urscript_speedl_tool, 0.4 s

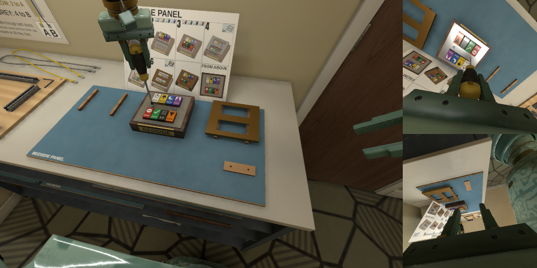R 296 252 184, -69 71 15, -20 1 -98, 44. L -169 261 451, 1 100 1, -99 1 -17, 33. Base. Head 12 52. Camera 473, 0 79 62, 100 0 0

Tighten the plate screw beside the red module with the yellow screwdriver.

speedl(in_tool([0.000, 0.000, 0.000, 0.00, 0.00, 0.00]), a=5) # right
rq_move(154) # right
speedl(in_tool([0.002, 0.002, -0.001, -0.01, -0.02, -2.05]), a=5) # left
rq_move(209) # left
set_base([0.000, 0.000, 0.000])
set_head([0.00, 0.00])
